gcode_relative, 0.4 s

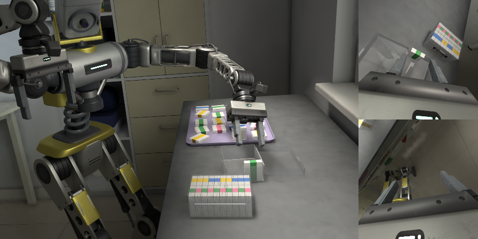R 316 -342 308, 0 0 -100, 0 -100 0, 110. L 612 78 104, 39 -59 -71, -68 -70 20, 58. Base. Camera 1012 -797 518, -56 76 -33, 82 57 -8

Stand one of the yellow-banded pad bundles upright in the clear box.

T2 G91 G1 X-16.0 Y26.0 Z5.4 A-4.8 B10.4 C11.2 S58.4
